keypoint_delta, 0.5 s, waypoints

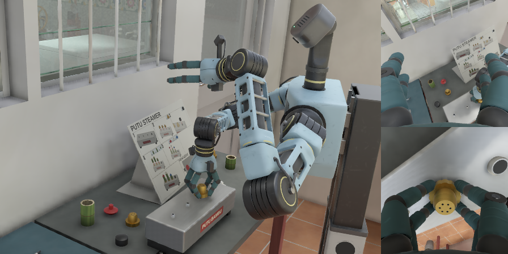R 84 707 1367, 1 100 0, 88 0 48, 25, tips 19 -20 129, 19 21 130, -19 21 130, -19 -20 130. L 25 291 1227, -57 33 75, 82 20 53, 112, tips 19 66 131, 19 -66 131, -19 -66 131, -19 66 131. Base. Camera 826, 2 33 94, 100 -7 0

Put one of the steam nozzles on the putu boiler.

R501501500516501541480501456t499526487i503458473m503458473r503541474 L500500499500500501500500501 B500500500
